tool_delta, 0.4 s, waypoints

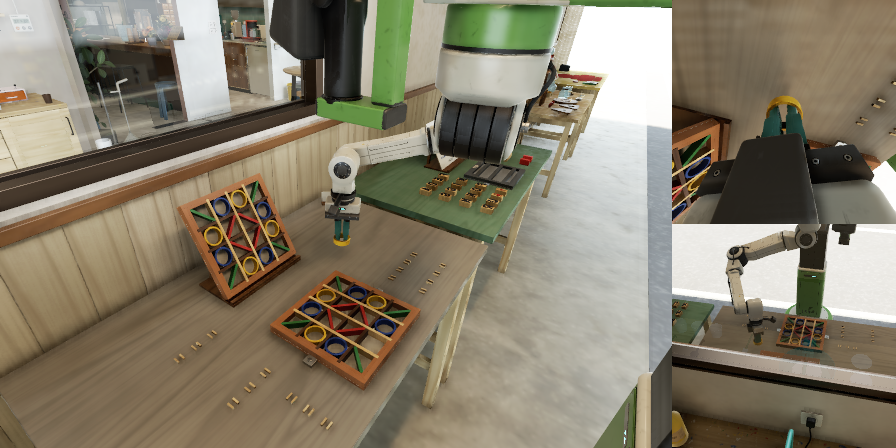R 28 582 909, 0 100 0, 99 0 -11, 11. Base. Camera 650, 1 51 86, 100 -2 0

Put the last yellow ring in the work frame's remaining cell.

R405528500500500500503
